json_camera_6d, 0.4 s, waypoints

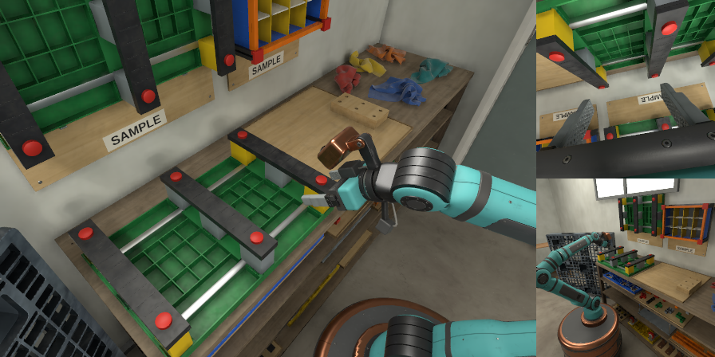R 116 18 711, -59 7 81, -67 52 -53, 90. Camera 788, 1 -72 -70
{"arm": {"position": [0.116, 0.018, 0.711], "rotation": [0.457, 0.852, 0.256, -0.669, 0.518, -0.533], "gripper": 0.090}}

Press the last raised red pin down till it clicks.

{"arm": {"position": [0.114, 0.020, 0.711], "rotation": [0.457, 0.852, 0.256, -0.669, 0.519, -0.532], "gripper": 0.090}}
